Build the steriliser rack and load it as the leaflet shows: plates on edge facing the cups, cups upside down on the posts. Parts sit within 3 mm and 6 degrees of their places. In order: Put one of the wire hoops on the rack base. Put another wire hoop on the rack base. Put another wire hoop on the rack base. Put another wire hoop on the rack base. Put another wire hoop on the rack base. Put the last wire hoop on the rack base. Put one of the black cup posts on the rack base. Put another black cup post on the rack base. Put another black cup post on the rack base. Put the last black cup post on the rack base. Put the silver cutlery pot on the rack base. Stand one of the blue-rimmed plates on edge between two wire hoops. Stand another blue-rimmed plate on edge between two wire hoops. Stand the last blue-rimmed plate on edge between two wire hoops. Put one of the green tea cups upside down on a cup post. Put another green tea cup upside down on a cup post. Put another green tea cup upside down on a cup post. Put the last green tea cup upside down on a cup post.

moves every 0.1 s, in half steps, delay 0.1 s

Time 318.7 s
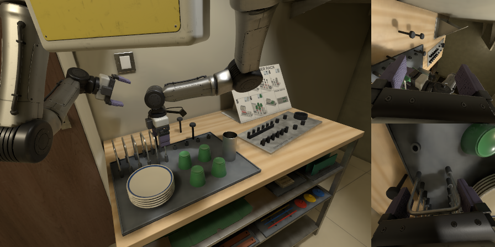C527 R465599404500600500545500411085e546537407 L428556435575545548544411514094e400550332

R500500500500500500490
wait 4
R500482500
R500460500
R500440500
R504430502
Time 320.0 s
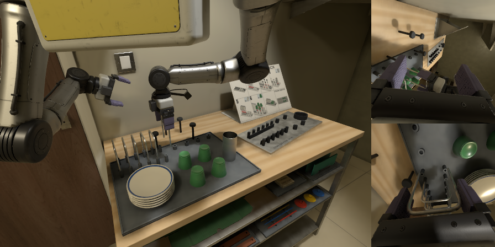C527 R473580406500600500545501411085e553531411 L428556435575545548544411514094e400550332

R607494534500496500500
R609496534
R609498534500498500500
R608498532500498500500e591446468
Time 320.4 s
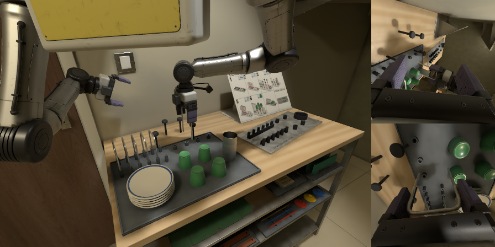C527 R495579413500600500547500412085e573522408 L428556435575545548544411514094e400550332

R607500534500496500500
R607500534
R607502534500498498500
R608502532500498498500
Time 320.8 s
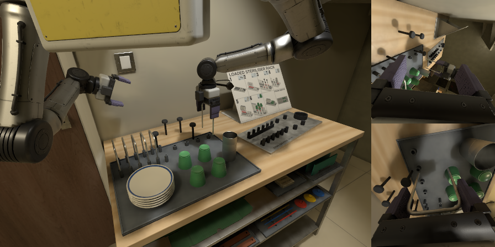C527 R517579420500600500549500413085e591511401 L428556435575545548544411514094e400550332

R610504532500496500500
R609502534
R609502534500498500500
R607502534500498498500
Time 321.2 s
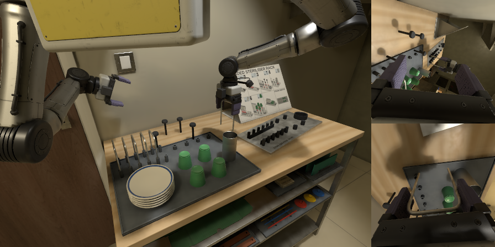C527 R539580427500600500551500414085e603502390 L428556435575545548544411514094e400550332

R608502532500496498500
R607502534
R607502534500498500500e523470472
R607502534500498500500e518472478
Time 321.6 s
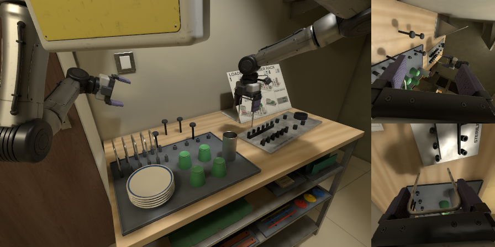C527 R561580434500600500552500415085e610496382 L428556435575545548544411514094e400550332

R607500534
R608502532500496500500
R607502534
R607502534
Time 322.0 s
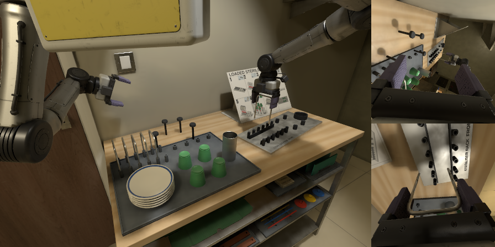C527 R583581441500600500554500416085e613491378 L428556435575545548544411514094e400550332

R607502534502498500500
R600508531
R570524520500496498500
R537536513
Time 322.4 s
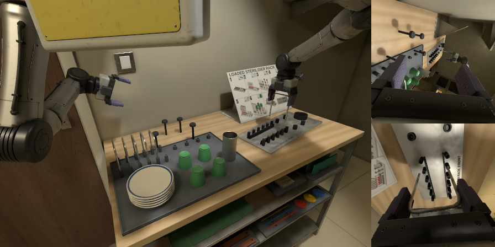C527 R604582447499600500555501417085e613491378 L428556435575545548544411514094e400550332

R512530503
hold
R502500500
hold
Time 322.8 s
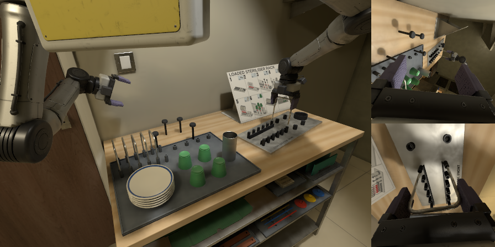C527 R607586448500600500556500417085e611494381 L428556435575545548544411514094e400550332

hold
R498504500500502500500
R500506500500504502500
R500506500500506502500e497500508
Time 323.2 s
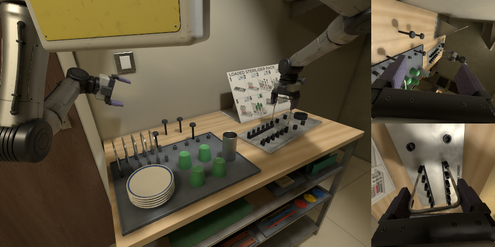C527 R607587448500600500556500417085e611495381 L428556435575545548544411514094e400550332

R500506500
R498504502500504500500
R498506502
R500506502500502500500
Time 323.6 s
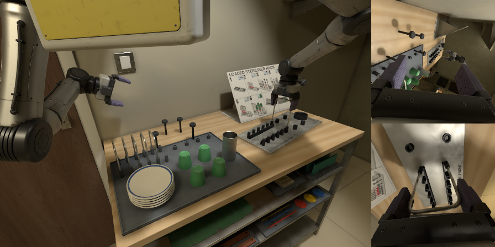C527 R607588448499600500553500415085e611495382 L428556435575545548544411514094e400550332

R500510500500502500500
R500510498
R500512498
R500510500
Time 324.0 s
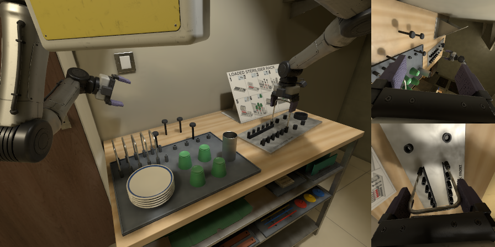C527 R607590448499600500552500415085e610496382 L428556435575545548544411514094e400550332

R500510502
R500510502
R500512500
R500512500
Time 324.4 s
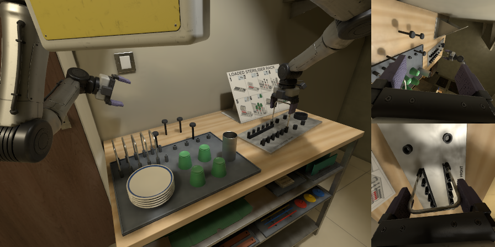C527 R607592448499600500552500414085e609497383 L428556435575545548544411514094e400550332

R500510500
R500510500
R500510500
R500512500
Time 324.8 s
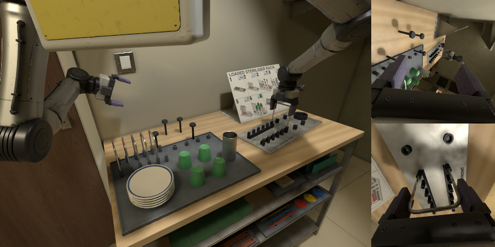C527 R607595448499600500552500415085e609499383 L428556435575545548544411514094e400550332

R500510500
R500510500
R500510500
hold
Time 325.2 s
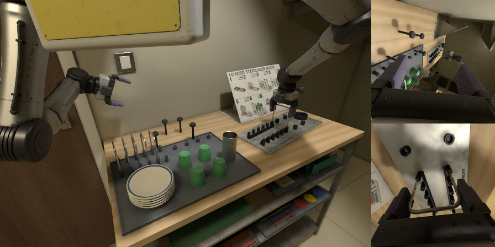C527 R607597448499600500552500414085e608500384 L428556435575545548544411514094e400550332

R500504500
hold
hold
R500500500
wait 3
R500500500500500500510
hold
hold
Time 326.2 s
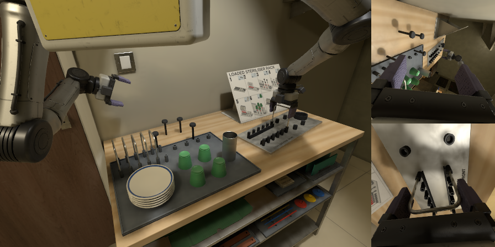C527 R607597448499600500552500414085e608501384 L428556435575545548544411514094e400550332

hold
hold
hold
R500478500
R500454500
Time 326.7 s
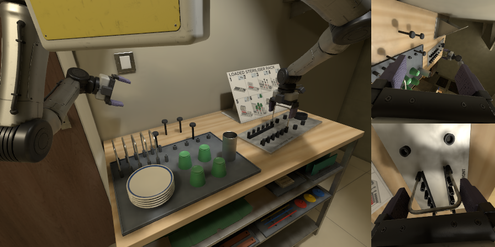C527 R607597448499600500552500414094e608501384 L428556435575545548544411514094e400550332

R500420500
R492406497
R459424486
R422456475
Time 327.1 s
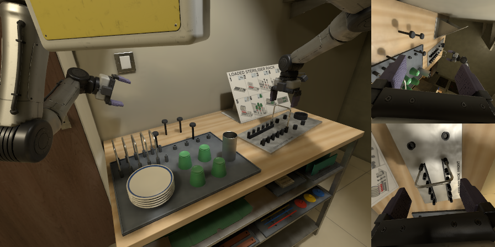C527 R606581448500600500552500414094e612493380 L428556435575545548544411514094e400550332

R395486466498502500500e507486491
R391500466
R391504466500502500500
R391506466
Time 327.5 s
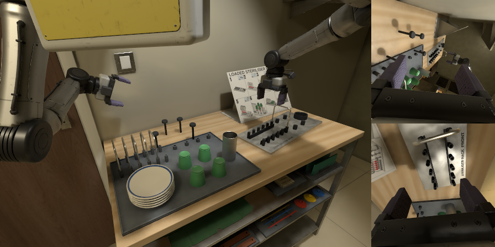C527 R586578442500600500551500414094e614490377 L428556435575545548544411514094e400550332

R389506466500502502500
R391506466
R391506464
R391504466500502500500e477524536
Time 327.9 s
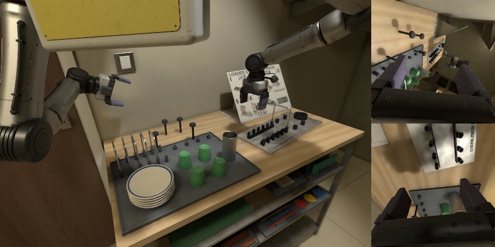C527 R563579434500600500550500413094e612494380 L428556435575545548544411514094e400550332

R391504466
R391504466500502500500
R391506464
R391504466
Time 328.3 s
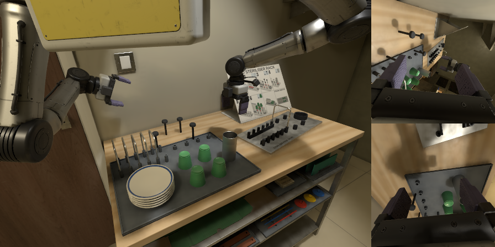C527 R541580427500600500549500413094e606500387 L428556435575545548544411514094e400550332

R391504466500502500500
R391504466
R391506466
R391504466500502502500
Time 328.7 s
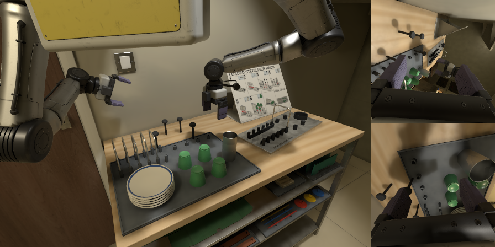C527 R519581420500600500548500412094e595510397 L428556435575545548544411514094e400550332

R391504466e418548545
R391504466500502500500
R391506466
R391504464500502500500
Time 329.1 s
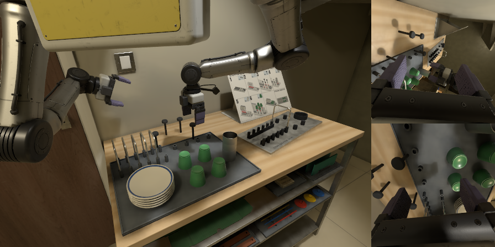C527 R496581413500600500546500411094e579520405 L428556435575545548544411514094e400550332

R391504464
R393504466500502500500
R392504468
R396504468500502500500
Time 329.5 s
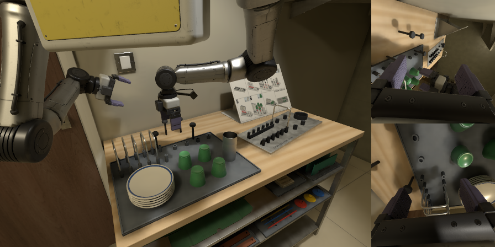C527 R474582406500600500545500411094e558530410 L428556435575545548544411514094e400550332

R412504472
R436502478
R467500489
R488500497
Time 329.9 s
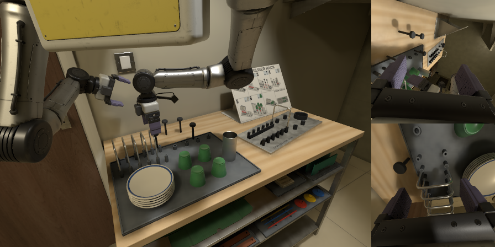C527 R458583400500600500545500411094e540535410 L428556435575545548544411514094e400550332

hold
hold
R502520498
R502540496
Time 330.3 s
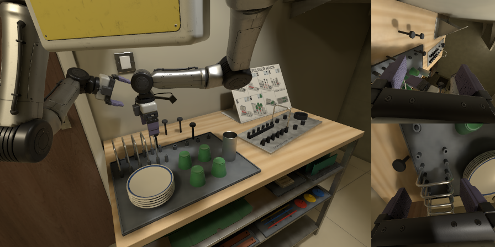C527 R457583400500600500545500411094e538535410 L428556435575545548544411514094e400550332

R502552496
R500554498
R500552500
R500546500
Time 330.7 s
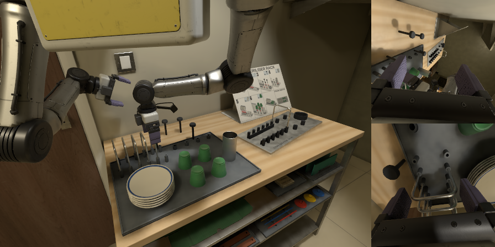C527 R457594400500600500545500411094e538538407 L428556435575545548544411514094e400550332

R500526500
R500510500
hold
R500500500500500500460
R500500500500500500460
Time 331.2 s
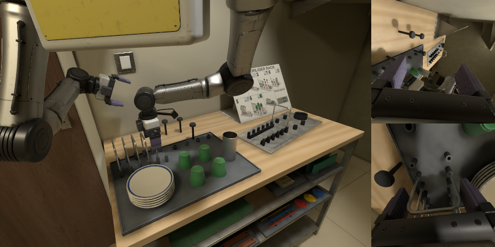C527 R457599400500600500545500411094e538540406 L428556435575545548544411514094e400550332

R500500500500500500460
R500500500500500500460
R500500500500500500490
R500500500500500500490
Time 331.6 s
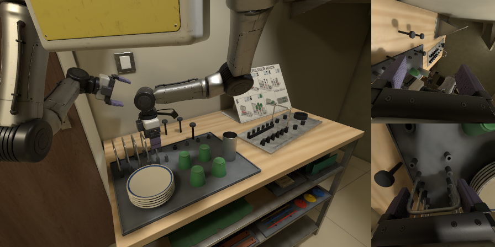C527 R457599400500600500545500411085e538540405 L428556435575545548544411514094e400550332

R500500500500500500490
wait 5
R500480500
R500460500
R500440500
R504428502e506476525
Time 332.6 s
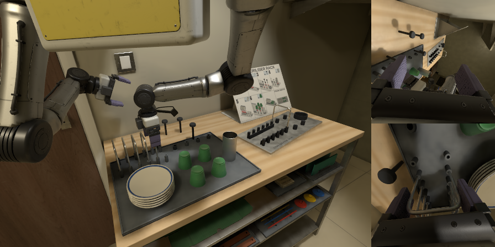C527 R457595400500600500545500411085e538539407 L428556435575545548544411514094e400550332

R523422508e526468528
R551428517
R582458524498498500500
R600486529
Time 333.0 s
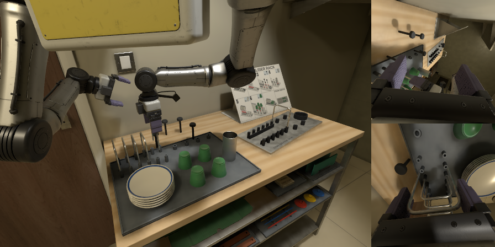C527 R462580401500600501545501411085e543533411 L428556435575545548544411514094e400550332

R610502532500496500500
R610504532
R610504532500496500500
R609504534
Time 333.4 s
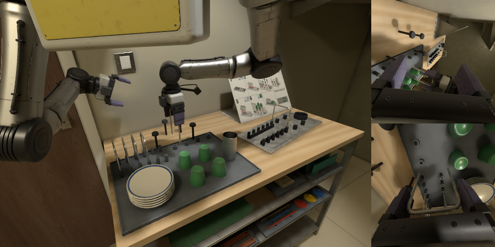C527 R483578408499600500547500412085e565526410 L428556435575545548544411514094e400550332

R609504534500498498500
R609502534500498498500
R608502532
R609502534500498500500
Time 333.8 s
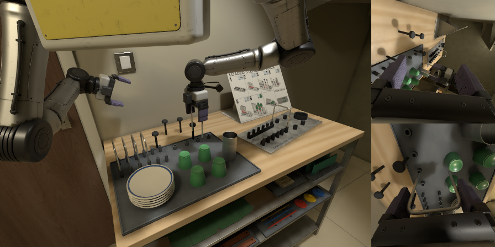C527 R505579414500600500548500413085e585516403 L428556435575545548544411514094e400550332

R610502532500496500500
R610502532
R610504532500498500500
R609504534500498500500
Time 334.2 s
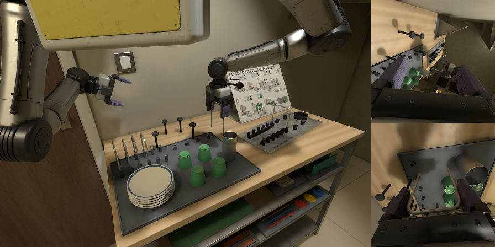C527 R528579421500600500550500414085e600506393 L428556435575545548544411514094e400550332

R609502534500496500500
R609502534e535458463
R609502534500498498500
R610502532500498498500
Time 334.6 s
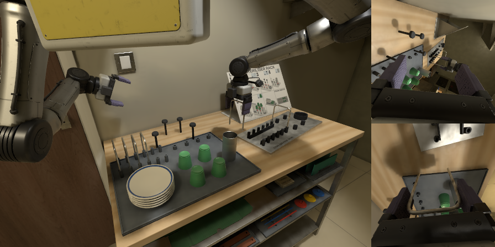C527 R550580428499600500552500415085e609498384 L428556435575545548544411514094e400550332

R608502532502496500500
R608502532
R609502534500498500500
R609502534500498498500
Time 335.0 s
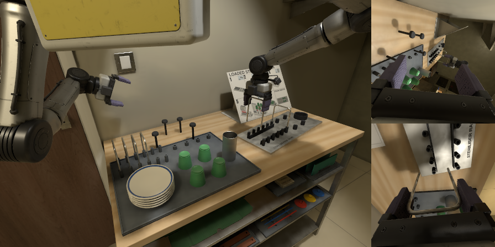C527 R572581435499600500554501416085e613493378 L428556435575545548544411514094e400550332

R607504534500496498500
R602508529
R572524521500498500500e495504512
R539536512
